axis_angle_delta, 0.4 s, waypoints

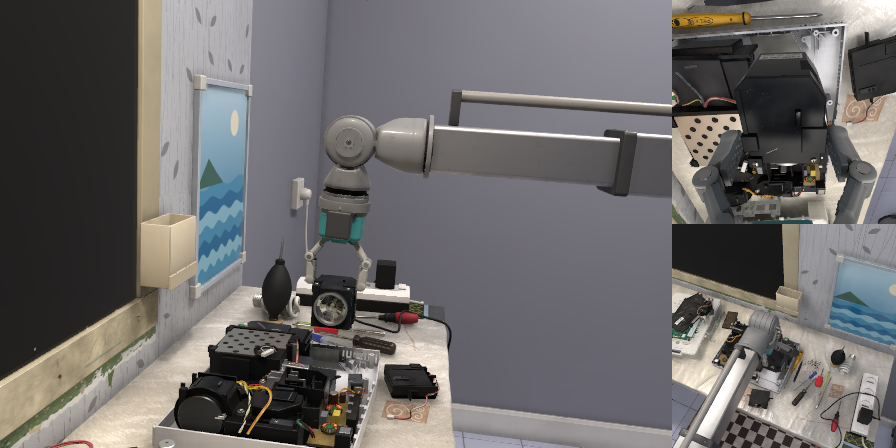R 618 620 863, 3 3 -100, -72 -70 -5, 57. Camera -38 1121 1092, 79 -59 -17, -59 -80 6

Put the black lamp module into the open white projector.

position: 0.0 0.0 -4.8; gripper: 4.2
